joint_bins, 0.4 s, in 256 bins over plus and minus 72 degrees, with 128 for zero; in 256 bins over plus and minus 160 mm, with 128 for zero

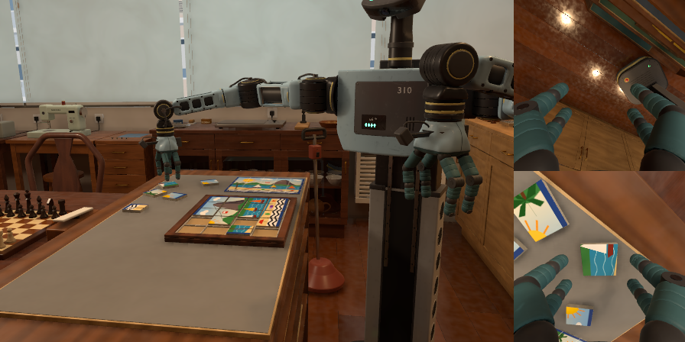R joints 87 109 -98 65 -84 81 -105, 202 -734 55, 0 1 -100, -49 -87 -1, 75, tips 19 -46 131, 19 45 131, -19 46 131, -19 -46 131. L joints 89 43 -75 92 -90 104 -77, 508 198 180, 0 0 -100, -59 -81 0, 75, tips 19 46 130, 19 -46 131, -19 -46 131, -19 46 131. Torso joints 706. Base. Camera 1269 332 397, -82 -53 -22, -54 84 -2

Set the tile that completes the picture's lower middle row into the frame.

128 127 126 127 129 126 128 154 128 133 128 128 123 128 128 123 128 128 133 128 128 128 128 128 128 128 128 172 128 128 128 128 128 128 128 128 128 128 128 128 128 128 128 128
